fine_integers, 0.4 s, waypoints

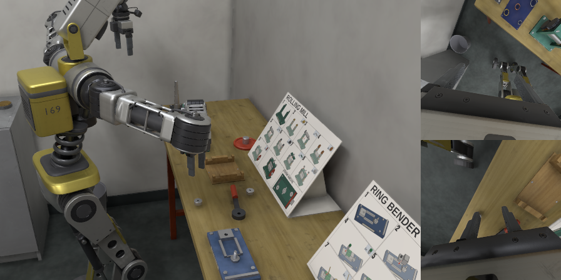R 307 -273 93, -1 -3 -100, 91 42 -2, 48. L 339 342 342, 0 0 -100, 0 -100 0, 110. Base. Camera -307 -1277 815, 49 74 -46, 83 -55 1
30734,-27317,9270,16834,26392,-479,4780,33882,34224,34242,31395,16,-11,11000,0,0,0

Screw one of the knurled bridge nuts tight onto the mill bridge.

27238,-33673,4895,15260,27453,-2,4780,33879,34231,34244,31406,15,-5,11000,16,1,0
